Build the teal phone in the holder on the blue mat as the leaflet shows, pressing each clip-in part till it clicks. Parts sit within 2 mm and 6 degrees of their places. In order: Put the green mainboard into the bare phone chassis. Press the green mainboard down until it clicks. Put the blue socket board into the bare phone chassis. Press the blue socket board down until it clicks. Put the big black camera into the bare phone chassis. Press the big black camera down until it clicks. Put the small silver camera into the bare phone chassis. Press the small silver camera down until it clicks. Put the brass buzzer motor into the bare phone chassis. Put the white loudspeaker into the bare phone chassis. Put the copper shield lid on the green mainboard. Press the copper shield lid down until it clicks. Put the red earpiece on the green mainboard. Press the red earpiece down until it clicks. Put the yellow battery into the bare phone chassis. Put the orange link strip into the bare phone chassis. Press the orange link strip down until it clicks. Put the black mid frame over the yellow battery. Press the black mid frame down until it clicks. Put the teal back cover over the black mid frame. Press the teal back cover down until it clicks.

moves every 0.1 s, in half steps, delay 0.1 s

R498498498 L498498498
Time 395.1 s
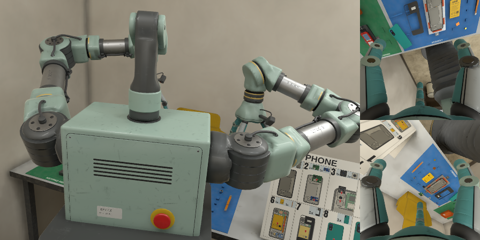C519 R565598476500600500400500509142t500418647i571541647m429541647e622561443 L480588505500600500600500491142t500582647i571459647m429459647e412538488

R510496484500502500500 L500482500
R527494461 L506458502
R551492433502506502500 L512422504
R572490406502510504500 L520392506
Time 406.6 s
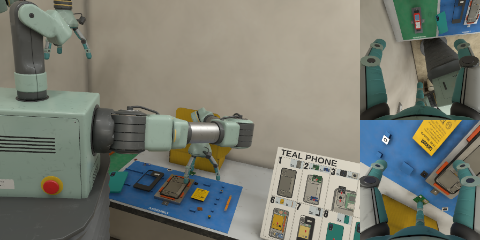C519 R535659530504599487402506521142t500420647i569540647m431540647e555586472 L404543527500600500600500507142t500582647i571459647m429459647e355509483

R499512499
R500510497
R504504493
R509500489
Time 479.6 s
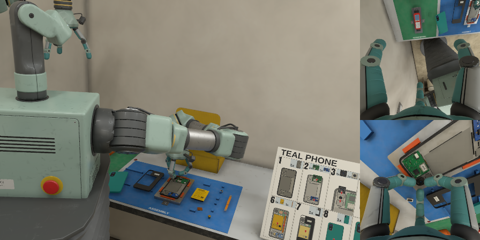C519 R511661530500600500401500485020t500482633i516509632m485509632e552596473 L404543527500600500600500507142t500582647i571459647m429459647e355509483

Rt500504500i497498500m503498500
R499498496t500505500i496498500
Rt500505500i496498500m504498500
R497498494t500504500i496498500m504498500
R497498494t500504500i496498500m504498500
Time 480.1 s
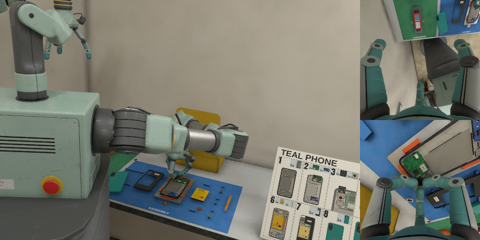C519 R511661530500600500401500485010t500488633i512507632m489507632e552596473 L404543527500600500600500507142t500582647i571459647m429459647e355509483

Rt500504500i496498500m504498500
R499500496t500505500i496497500m504497500
R499500496t500505500i496497500m504497500
R497504497t500504500i496497500m504497500
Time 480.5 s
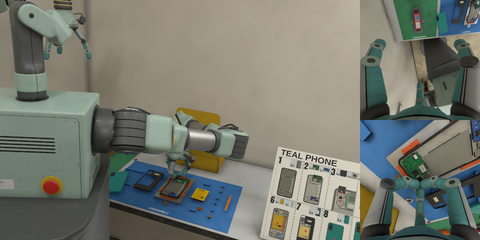C519 R511661530500600500401500485000t500493633i508504633m493504633e552596473 L404543527500600500600500507142t500582647i571459647m429459647e355509483

R497506497t500501499i498499499m501499499
R497510497t500504497i496498497m504497497
R499514499
R499518499t500513491i484491486m516490486
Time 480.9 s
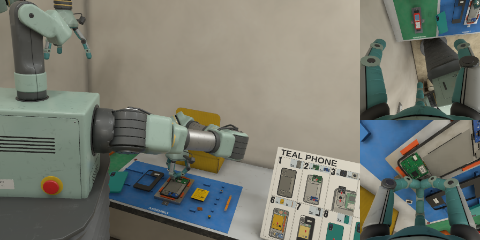C519 R511662530500600500401500485000t500493633i507504633m493504633e552596472 L404543527500600500600500507142t500582647i571459647m429459647e355509483

R497524497t500522481i474485471m526485471
R497530497t500527474i469482459m531482459
R497532497t500525476i471483462m529483462
R497536497
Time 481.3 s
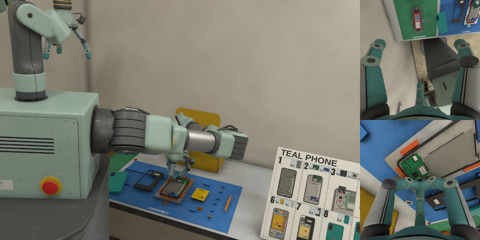C519 R511663530500600501401500485000t500495631i506504631m495504631e552597472 L404543527500600500600500507142t500582647i571459647m429459647e356510483

R497538497
Rt500524477
R497536497m529482463
R497526497
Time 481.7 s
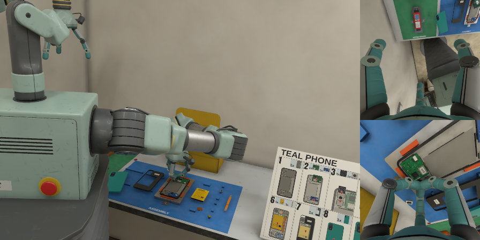C519 R511663530500600501401500485000t500495631i506504631m495504631e552597473 L404543526500600500600500507142t500582647i571459647m429459647e356510483

R497514497
R497498497
R497482497
R497464497
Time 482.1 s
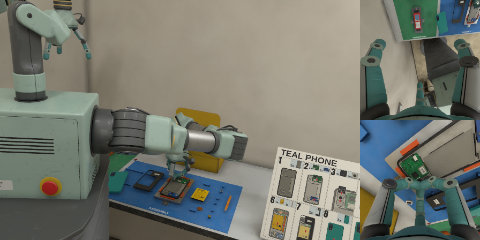C519 R511663530500600500401500485000t500495631i506504631m495504631e552597473 L404544528500600500600500507142t500582647i571459647m429459647e356510483

R497450497
R497450494t500524476
R497464494
R499478496
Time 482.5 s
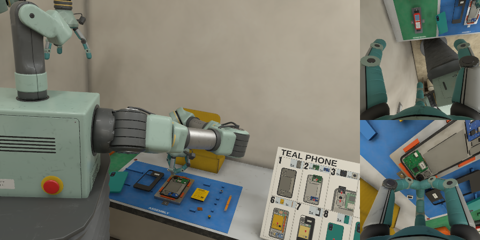C519 R511656530500600500401500485000t500495632i506504632m495504632e553594473 L404543527500600500600500507142t500582647i571459647m429459647e355509483

hold
hold
hold
Rt500521479i473484467m527484467
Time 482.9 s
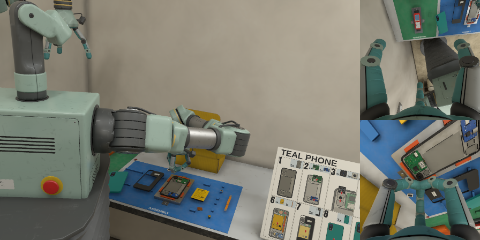C519 R511655530500600500401500485000t500495632i506504632m495504632e553593473 L404543527500600500600500507142t500582647i571459647m429459647e355509483

Rt500518483i476487473m523486473
Rt500514486i480489479m520489479
Rt500511490i484492485m515492485
R500496497t500508492i487494488m512494488
R506486494t500498501i498500499m502500499
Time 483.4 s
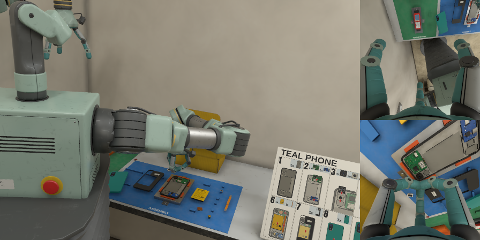C519 R511655530500600500401500485000t500495631i506504632m495504631e553593473 L404543527500600500600500507142t500582647i571459647m429459647e355509483

R517478489t500472513i521514512m479514512
R541476479497500497500t500455515i538523515m460524516
R564480468496500496500t500458511i538523513m461523513
R588488458493500493500t500476503i525514505
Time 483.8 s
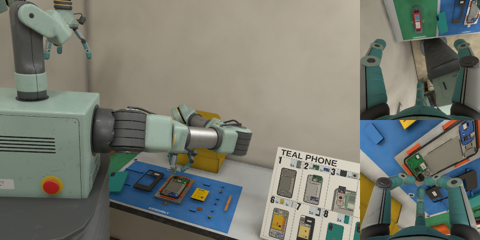C519 R515653528501600499401500485057t500462645i529519645m470519645e556591470 L404543527500600500600500507142t500582647i571459647m429459647e355509483

R605494450490500493500t500492500m490505500
R621496443489500491500t500499499i503501499m498500499
R631496439487500490500t500499500
R633496439486500489500i500499500
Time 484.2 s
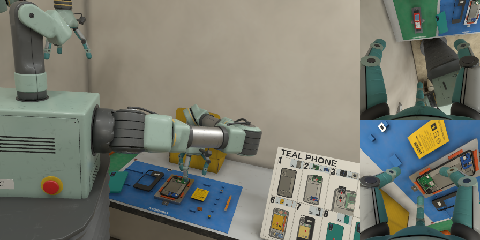C519 R532652521504600494401503485090t500448646i546528647m454528647e561586460 L405543527500600500600500507142t500582647i571459647m429459647e355509483

R631496439486500489500i500499500
R622498441487500490500
R611498447490500490500t500501500m500499500
R595502454492500491500i499499500
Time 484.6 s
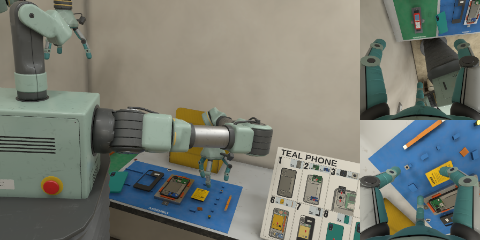C519 R552652511510599487402508484090t500447647i546527647m455527646e565581451 L404543527500600500600500507142t500582647i571459647m429459647e355510483

R578506462
R554516472
R531522483
R513520490499500499500
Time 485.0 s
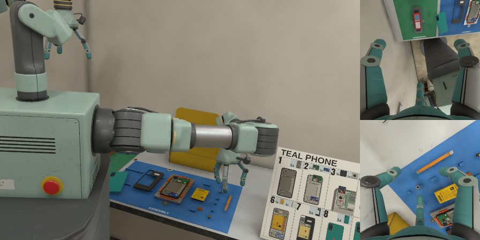C519 R565654505512598484402510484089t500447647i545526647m454526646e566579446 L404543527500600500600500507142t500582647i571459647m429459647e355510483

R504514496
hold
hold
hold
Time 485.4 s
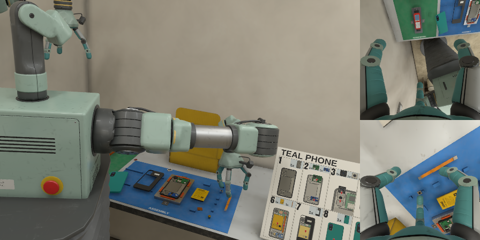C519 R566656505513598484402510484089t500447647i545526647m454526646e566580447 L404543527500600500600500507142t500582647i571459647m429459647e355510483

hold
R500504497
R500512497
R500518497
R499516499
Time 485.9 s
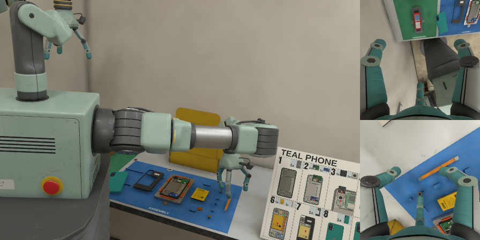C519 R566658505513598484402510484089t500447647i545526647m454526646e566581447 L404543527500600500600500507142t500582647i571459647m429459647e355510483

R499512499
R499508499
R501504499
R508504500
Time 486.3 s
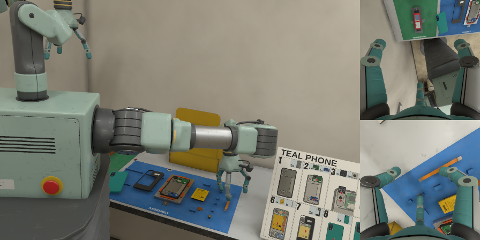C519 R566660505513598484402510484089t500447647i545526647m455526646e566581447 L404543527500600500600500507142t500582647i571459647m429459647e355510483

R513504502m500500501
R517502503
R517502503m499498501
R516502502
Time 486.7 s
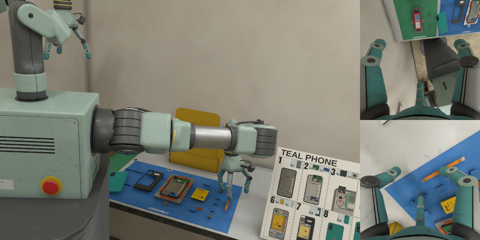C519 R568660506512598485402510484088t500447647i545526647m457527646e566581448 L404543527500600500600500507142t500582647i571459647m429459647e355510483

R510502501
Rm497499501
R501496499
R501490499m496498501
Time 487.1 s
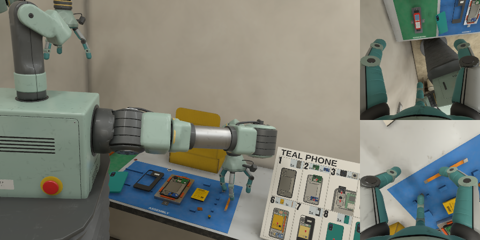C519 R569660507512598484402510484088t500447647i545526647m457527646e566582448 L404543527500600500600500507142t500582647i571459647m429459647e355510483

R501482499
R500474497m497499501
R497468497m500501500
R497470497
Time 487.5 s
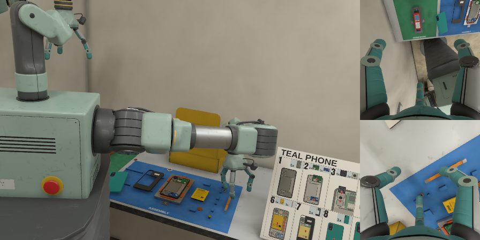C519 R570657507513598484402510484089t500447647i545526647m453525647e566581448 L405544527500600500600500507142t500582647i571459647m429459647e355510483

R497478497m502501499
hold
R499492499
hold
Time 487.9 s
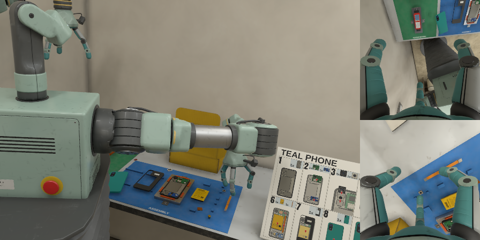C519 R570655507513598484402510484089t500447647i545526647m455526647e566580447 L404543527500600500600500507142t500582647i571459647m429459647e355510483

hold
hold
R491494506503488503500t500504500i497498500m504498500
R483494514504476507500t500512496i490494495m510494495
R476492521506464511500t500512495i490494495m510494495
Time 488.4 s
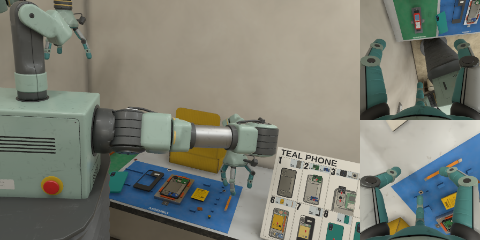C519 R569655507513598484402510482085t500450647i544525647m457525646e566580447 L404543527500600500600500507142t500582647i571459647m429459647e355510483

R474494525507456513500t500511492i490494491m511494490
R473496527508450514500t500511490i488493489m512493489
R473498527511446517500t500512491i489494492m511494492
R474506525511446517500i490494495m510494496
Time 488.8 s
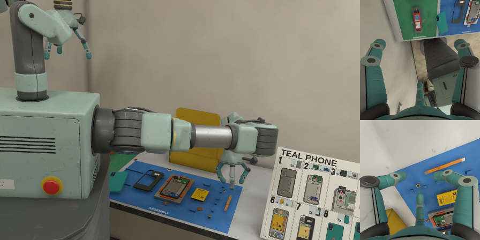C519 R565654511509599491409504460050t500466636i528516635m472516635e566580448 L404543527500600500600500507142t500582647i571459647m429459647e355510483

R476516521513448516500i492495499m509495499
R482524515511456511500t500502499i490494499m510494499
R484528513510466510500t500503500i495497500m505497500
R490526507507478507500t500506500i495497500m504497500
